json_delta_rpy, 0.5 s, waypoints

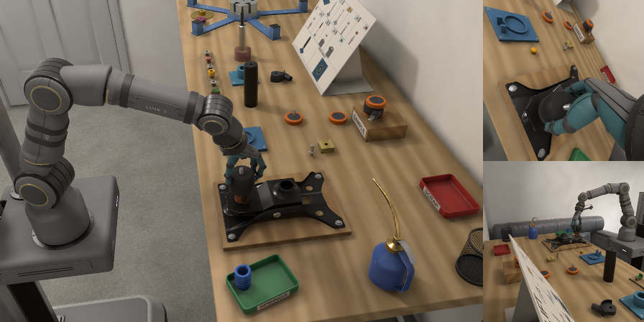R 504 -45 121, -20 -8 -98, 91 36 -21, 57, tips 14 6 105, 20 77 107, 5 75 105. Base. Camera 392 -816 817, 11 76 -64, 99 -15 -1

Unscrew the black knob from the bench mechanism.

{"arm": {"position": {"x": 1.5, "y": -0.5, "z": 0.2}, "rotation": {"roll": 0.1, "pitch": -0.1, "yaw": 68.1}, "grip": 0.51, "thumb": {"thumb_x": -1.4, "thumb_y": 16.6, "thumb_z": -1.2}, "index": {"index_x": -0.2, "index_y": -2.0, "index_z": 0.7}, "middle": {"middle_x": 0.2, "middle_y": -11.3, "middle_z": -1.1}}, "base": {"forward": 0.0, "left": -0.2, "turn_left": 0.0}}
